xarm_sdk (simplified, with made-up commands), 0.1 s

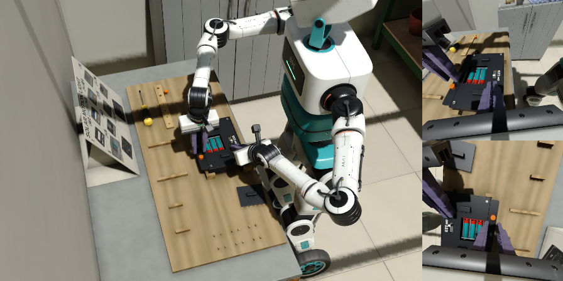R 474 63 946, 1 -1 -100, 100 7 0, 23. L 344 75 933, 21 -73 -65, -96 -27 -1, 4. Base. Camera 665 1165 2312, -13 -63 -76, -98 20 0
right.set_servo_cartesian([474.5, 63.3, 945.8, 179.7, 0.3, 94.0])
right.set_gripper_position(151)
left.set_servo_cartesian([343.8, 75.3, 932.7, -179.2, -49.1, -74.9])
left.set_gripper_position(27)
base.move(0.0, 0.0, 0.0)

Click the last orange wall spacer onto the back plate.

right.set_servo_cartesian([483.2, 17.0, 954.8, 179.9, 0.3, 94.0])
left.set_servo_cartesian([343.3, 76.7, 925.8, -179.8, -48.0, -74.3])
left.set_gripper_position(46)
base.move(0.2, -0.1, 0.0)
